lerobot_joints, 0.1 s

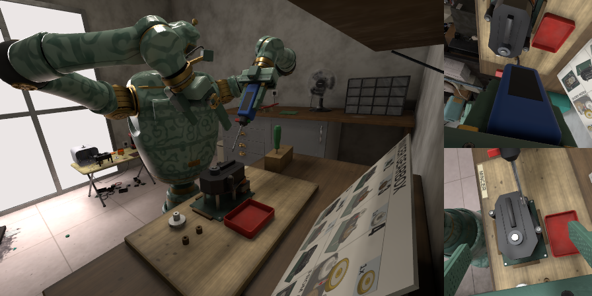R joints 126 45 -104 100 160 -82 152, 461 -113 293, -11 56 -82, 98 18 -1, 110. L joints 124 44 -95 114 136 -67 10, 442 52 314, 13 -60 -79, 98 22 -1, 42. Torso joints 310. Base. Camera 893 -402 390, -76 57 -31, 62 79 -6
{"right_j1.pos": 125.8, "right_j2.pos": 45.0, "right_j3.pos": -104.4, "right_j4.pos": 100.1, "right_j5.pos": 160.1, "right_j6.pos": -82.3, "right_j7.pos": 152.0, "right_grip.pos": 100, "left_j1.pos": 124.3, "left_j2.pos": 43.9, "left_j3.pos": -94.9, "left_j4.pos": 114.1, "left_j5.pos": 136.5, "left_j6.pos": -66.7, "left_j7.pos": 9.9, "left_grip.pos": 38, "t1.pos": 309.7, "forward.pos": 0.0, "left.pos": 0.0, "turn_left.pos": 0.0}

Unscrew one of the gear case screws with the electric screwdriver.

{"right_j1.pos": 125.8, "right_j2.pos": 45.0, "right_j3.pos": -104.4, "right_j4.pos": 100.2, "right_j5.pos": 160.1, "right_j6.pos": -82.3, "right_j7.pos": 152.0, "right_grip.pos": 100, "left_j1.pos": 121.1, "left_j2.pos": 37.6, "left_j3.pos": -93.8, "left_j4.pos": 112.4, "left_j5.pos": 129.4, "left_j6.pos": -59.0, "left_j7.pos": 11.7, "left_grip.pos": 29, "t1.pos": 309.7, "forward.pos": 0.0, "left.pos": 0.0, "turn_left.pos": 0.0}
